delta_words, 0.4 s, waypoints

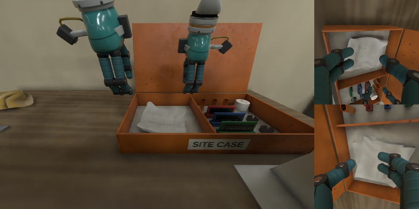R 100 107 344, 0 95 30, -1 30 -95, 39, tips 0 -29 146, 12 27 147, -12 27 147. L -79 77 275, 9 91 40, -1 -40 92, 45, tips 0 32 145, 12 -30 147, -12 -30 147. Base. Head 0 28. Camera 269, 0 47 88, 100 0 0

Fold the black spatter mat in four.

R left 1 open 1t500500500i500500500m500500500 L left 1 open 1t500499500i500500500m500500500 B497512500
